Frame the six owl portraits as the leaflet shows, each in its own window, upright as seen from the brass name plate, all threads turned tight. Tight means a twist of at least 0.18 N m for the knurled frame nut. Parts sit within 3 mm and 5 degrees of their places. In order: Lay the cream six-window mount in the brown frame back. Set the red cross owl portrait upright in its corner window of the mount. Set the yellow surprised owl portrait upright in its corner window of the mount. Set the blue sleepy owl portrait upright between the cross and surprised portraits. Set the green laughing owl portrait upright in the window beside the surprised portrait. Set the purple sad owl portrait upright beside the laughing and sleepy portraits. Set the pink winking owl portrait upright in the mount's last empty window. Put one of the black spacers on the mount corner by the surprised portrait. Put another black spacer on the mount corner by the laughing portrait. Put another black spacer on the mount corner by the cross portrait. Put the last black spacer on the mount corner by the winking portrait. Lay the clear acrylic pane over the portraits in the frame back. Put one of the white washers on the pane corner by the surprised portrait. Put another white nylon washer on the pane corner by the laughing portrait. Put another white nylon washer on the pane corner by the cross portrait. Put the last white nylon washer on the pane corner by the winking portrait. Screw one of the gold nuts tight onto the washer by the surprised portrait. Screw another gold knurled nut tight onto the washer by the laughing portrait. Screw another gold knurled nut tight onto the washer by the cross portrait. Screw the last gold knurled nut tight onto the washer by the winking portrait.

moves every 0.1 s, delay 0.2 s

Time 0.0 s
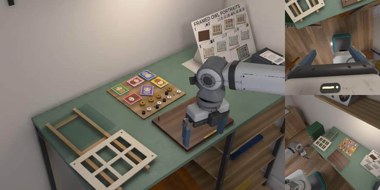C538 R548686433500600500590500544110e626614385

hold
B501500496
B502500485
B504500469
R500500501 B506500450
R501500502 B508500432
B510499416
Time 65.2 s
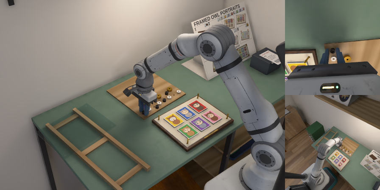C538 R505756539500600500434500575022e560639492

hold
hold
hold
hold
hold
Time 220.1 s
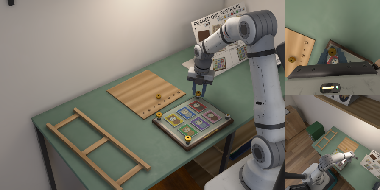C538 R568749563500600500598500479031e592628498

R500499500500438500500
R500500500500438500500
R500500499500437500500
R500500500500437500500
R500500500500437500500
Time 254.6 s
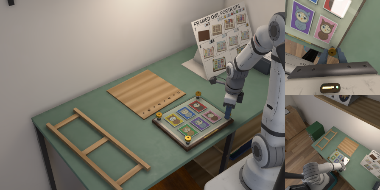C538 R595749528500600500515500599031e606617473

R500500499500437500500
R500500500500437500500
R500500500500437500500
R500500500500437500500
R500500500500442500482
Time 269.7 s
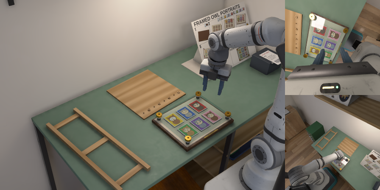C538 R572714526500600500594500465050e610614452

R479479497499450500500
R483483498499460500500
R488488499500471501500
R494493500500484501500
hold
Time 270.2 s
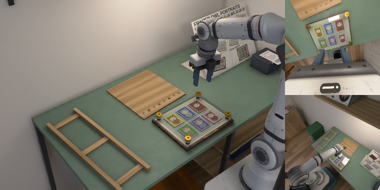C538 R561703525501600500584500555050e609614452

hold
hold
hold
hold
hold
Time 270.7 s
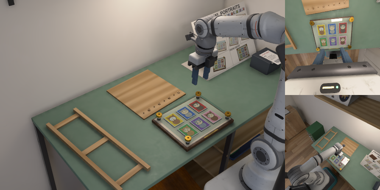C538 R560701525500600500578500562050e609614452

hold
hold
hold
hold
hold
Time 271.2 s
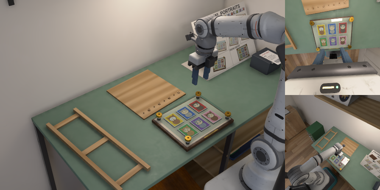C538 R560701525500600500578500562050e609614452

hold
hold
hold
hold
hold
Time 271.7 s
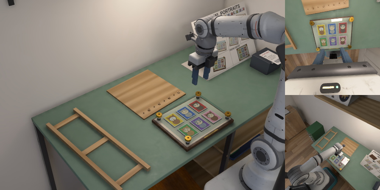C538 R560701525500600500578500562050e609614452

done
